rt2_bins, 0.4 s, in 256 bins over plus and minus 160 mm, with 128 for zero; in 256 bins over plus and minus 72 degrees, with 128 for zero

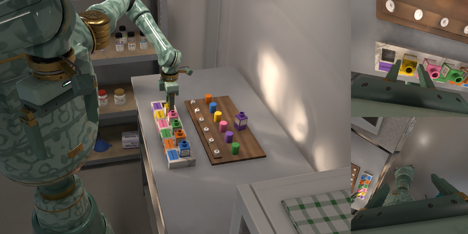R 409 -201 500, 0 0 -100, 0 -100 0, 110. L 163 489 78, 1 -1 -100, 72 -70 1, 45. Base. Camera 822 -502 879, -44 68 -59, 84 54 0

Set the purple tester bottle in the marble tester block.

0 128 128 128 128 128 128 0 186 147 155 129 128 135 140 128 128 128
